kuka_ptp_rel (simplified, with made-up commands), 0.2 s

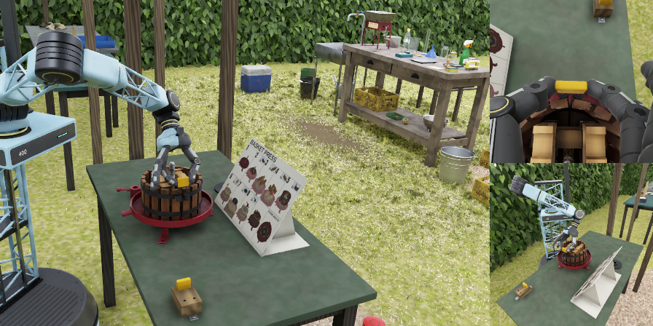R joints 30 62 72 121 75 -89 47, 699 81 224, 47 -47 -74, -72 -69 -2, 33, tips 0 -30 175, 30 94 176, 0 27 177, -30 94 177. Torso joints 534. Base. Camera 1347 -1261 909, -28 88 -38, 94 33 6

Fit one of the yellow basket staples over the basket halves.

PTP_REL {A1 -0.31, A2 1.19, A3 -0.67, A4 0.05, A5 -1.18, A6 -0.26, A7 0.65}
GRIP(18.6)
